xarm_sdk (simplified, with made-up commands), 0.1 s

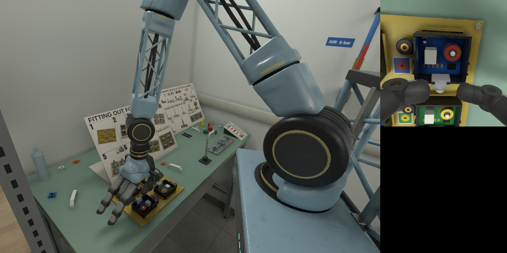R 482 -106 45, 3 7 -100, 43 90 8, 30, tips 0 -27 158, 30 124 157, 0 26 160, -30 124 157. Base. Camera 250 362 584, 12 -89 -43, -98 -17 8
arm.set_servo_cartesian([482.1, -105.6, 45.4, 175.4, -0.3, 154.4])
arm.set_gripper_position(166)
arm.move_thumb(0.0, -27.5, 158.1)
arm.move_index(30.3, 124.5, 157.0)
arm.move_middle(0.0, 25.5, 160.0)
arm.move_ring(-30.3, 124.2, 157.4)
base.move(0.0, 0.0, 0.0)

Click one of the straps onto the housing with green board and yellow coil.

arm.set_servo_cartesian([498.1, -103.3, 72.2, 175.6, -0.1, 158.0])
arm.set_gripper_position(263)
arm.move_thumb(0.0, -37.7, 160.1)
arm.move_index(30.3, 124.1, 157.4)
arm.move_middle(0.0, 35.2, 162.0)
arm.move_ring(-30.3, 124.2, 157.9)
